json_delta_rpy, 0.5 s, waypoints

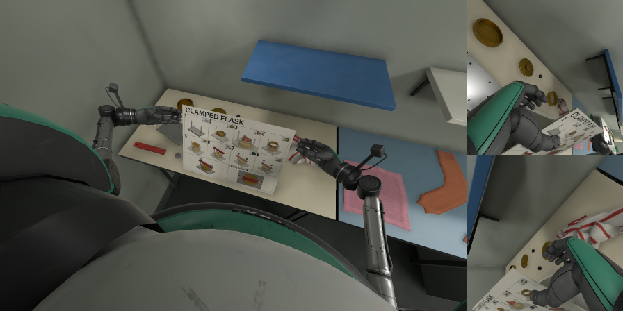R 440 -114 999, 17 98 -9, 85 -19 -50, 63, tips 15 8 125, 21 86 125, 4 86 125, -12 87 122, -28 89 109. L 433 382 999, 1 -100 0, -86 -1 50, 64, tips 15 -8 125, 21 -86 125, 4 -87 125, -12 -87 122, -27 -89 109. Base. Head 17 60. Camera 63 20 1493, 47 15 -87, 30 -95 0

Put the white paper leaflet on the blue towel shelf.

{"right": {"position": {"x": 0.7, "y": 26.5, "z": -3.0}, "rotation": {"roll": -0.1, "pitch": 0.0, "yaw": 0.1}, "grip": 0.50, "thumb": {"thumb_x": 0.0, "thumb_y": 7.7, "thumb_z": 0.0}, "index": {"index_x": 0.0, "index_y": -7.5, "index_z": 0.0}, "middle": {"middle_x": 0.0, "middle_y": -7.2, "middle_z": 0.0}, "ring": {"ring_x": 0.0, "ring_y": -7.5, "ring_z": 0.0}, "little": {"little_x": 0.6, "little_y": -8.6, "little_z": -0.6}}, "left": {"position": {"x": -0.1, "y": -26.7, "z": -1.8}, "rotation": {"roll": 0.2, "pitch": 0.0, "yaw": 0.0}, "grip": 0.53, "thumb": {"thumb_x": 0.0, "thumb_y": -6.0, "thumb_z": 0.0}, "index": {"index_x": 0.0, "index_y": 5.3, "index_z": 0.0}, "middle": {"middle_x": 0.0, "middle_y": 4.6, "middle_z": 0.1}, "ring": {"ring_x": 0.0, "ring_y": 6.1, "ring_z": 0.0}, "little": {"little_x": -0.8, "little_y": 5.1, "little_z": 0.4}}}
